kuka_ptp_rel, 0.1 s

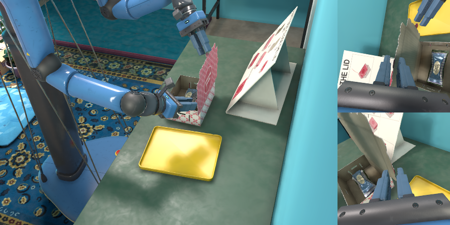R joints 11 -4 91 62 -58 103, 543 -133 147, 63 64 -43, 71 -70 0, 18. L joints -14 7 112 20 -78 93, 559 17 267, 52 -48 -71, -78 8 -63, 18. Torso joints 778. Base. Camera 764 -1058 956, -23 71 -66, 96 26 -5

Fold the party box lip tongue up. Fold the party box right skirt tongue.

R: PTP_REL {A1 1.18, A2 2.54, A3 -2.93, A4 0.91, A5 -4.52, A6 -2.97}
R: GRIP(10.0)
L: PTP_REL {A1 0.34, A2 2.83, A3 -2.04, A4 0.78, A5 -4.72, A6 1.34}
L: GRIP(10.0)
